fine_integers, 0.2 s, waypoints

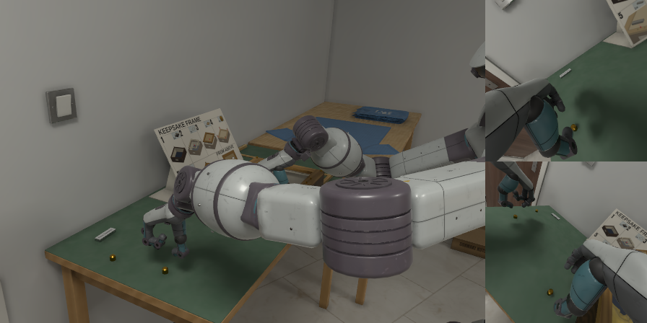R 714 114 100, 0 1 -100, 95 31 0, 75, tips 21 11 153, 30 105 155, 5 106 154. L 820 463 60, 1 0 -100, -100 -5 -1, 24, tips 24 -26 134, 25 -86 135, 8 -54 93. Base. Camera 200 1128 637, 48 -81 -34, -85 -52 3
71447,11387,9954,-18480,-25336,-116,7462,2110,1053,15288,2978,10550,15461,548,10560,15433,81974,46336,5994,-22680,21631,-200,2423,2425,-2560,13383,2526,-8615,13510,833,-5430,9291,0,0,0

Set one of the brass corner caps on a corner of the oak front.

71418,11353,9831,-18478,-25326,-98,7506,2129,1059,15284,2973,10505,15468,551,10576,15435,81864,46443,5194,-22722,21670,-96,1818,2425,-2860,13483,2599,-8409,13539,825,-5419,9336,0,-21,0
